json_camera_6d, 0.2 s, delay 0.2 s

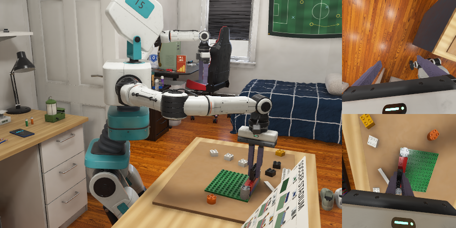R 302 215 1178, -1 96 28, -88 -14 45, 15. L 193 -208 1960, -1 96 28, 10 28 -96, 128. Base. Camera 610, 1 -96 -28
{"right": {"position": [0.302, 0.215, 1.178], "rotation": [-0.468, 0.243, -0.850, -0.884, -0.143, 0.446], "gripper": 0.015}, "left": {"position": [0.193, -0.208, 1.960], "rotation": [0.995, -0.016, 0.101, 0.101, 0.278, -0.955], "gripper": 0.128}, "base": [0.000, 0.000, 0.000]}

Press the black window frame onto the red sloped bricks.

{"right": {"position": [0.302, 0.222, 1.180], "rotation": [-0.468, 0.243, -0.849, -0.883, -0.143, 0.446], "gripper": 0.000}, "left": {"position": [0.193, -0.208, 1.960], "rotation": [0.995, -0.016, 0.101, 0.101, 0.278, -0.955], "gripper": 0.128}, "base": [0.000, 0.000, 0.000]}
